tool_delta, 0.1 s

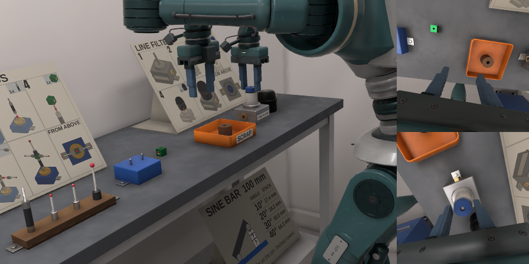R 134 318 1452, -1 100 0, -70 0 72, 42. L -13 268 1228, 0 100 0, 69 0 72, 55. Base. Camera 428, -2 30 95, 100 8 0

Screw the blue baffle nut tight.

R500500500500500499507 L500500500 B500500500
